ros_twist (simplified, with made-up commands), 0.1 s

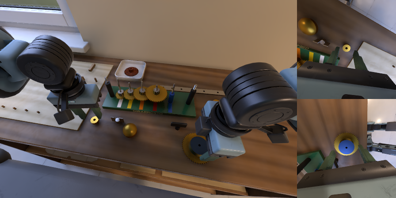R 354 -121 852, 0 1 -100, -100 -5 0, 72. L 387 233 849, 0 -1 -100, -19 98 -1, 44. Base. Head 9 52. Camera 219 12 1196, 60 10 -79, 16 -99 0

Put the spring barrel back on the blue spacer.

right_twist: {linear: {x: -0.004, y: 0.001, z: -0.037}, angular: {x: 0.00, y: 0.00, z: 0.00}}
right_gripper: {position: 0.072}
left_twist: {linear: {x: 0.000, y: 0.000, z: 0.000}, angular: {x: 0.00, y: 0.00, z: 0.00}}
left_gripper: {position: 0.044}
cmd_vel: {linear: {x: 0.000, y: 0.000}, angular: {z: 0.00}}
head: {pan: 0.00, tilt: 0.00}
